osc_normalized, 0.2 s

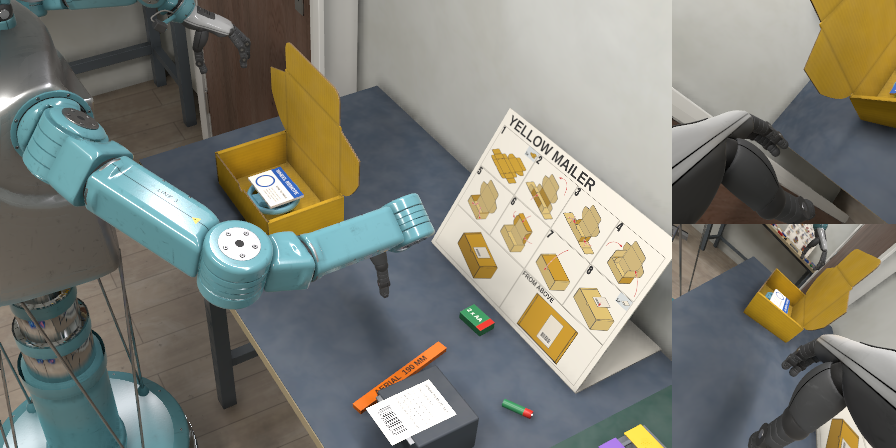R 482 -408 116, 3 0 -100, 28 96 1, 87, tips 15 -4 124, 21 97 126, 4 97 125. L 525 257 154, 7 -11 -99, -92 37 -11, 71, tips 15 -4 124, 22 -90 126, 4 -89 125. Base. Camera -161 -1333 1214, 39 64 -66, 85 -52 0

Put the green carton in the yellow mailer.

[0.000, 0.000, 0.000, 0.000, 0.000, 0.000, -0.80, 0.000, 0.000, 0.000, 0.000, 0.000, 0.000, 0.000, 0.000, 0.000, 0.003, -0.001, -0.002, 0.000, 0.000, 0.000, -0.46, 0.000, 0.000, 0.000, 0.000, 0.000, 0.000, 0.000, 0.000, 0.000, -0.007, -0.276, 0.084]
